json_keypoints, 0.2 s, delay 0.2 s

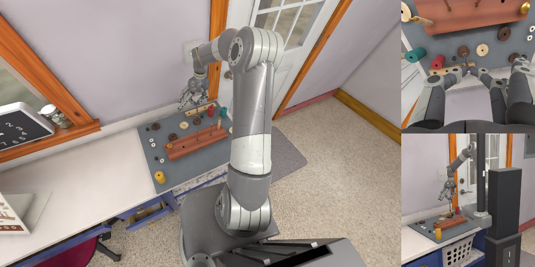R 678 -13 995, 1 10 -99, 0 99 10, 1, tips 0 -13 175, 30 106 172, 0 11 178, -30 95 176. Base. Head -15 56. Camera 9 138 1662, 55 -14 -82, -25 -97 0
{"arm": {"points": [677.1, -25.3, 1113.8, 677.8, -23.0, 993.4, 677.8, -2.5, 995.6], "thumb": [0.0, -13.0, 175.0], "index": [30.3, 105.7, 171.8], "middle": [0.0, 10.9, 177.8], "ring": [-30.3, 95.3, 175.8]}, "base": [0.0, 0.0, 0.000], "head": [-0.257, 0.970]}

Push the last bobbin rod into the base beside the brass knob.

{"arm": {"points": [601.2, 32.7, 1108.7, 601.1, 35.6, 988.3, 601.1, 55.5, 990.4], "thumb": [0.0, 13.1, 161.0], "index": [30.3, 109.3, 169.7], "middle": [0.0, -29.7, 151.4], "ring": [-30.3, 94.9, 176.0]}, "head": [-0.255, 0.970]}
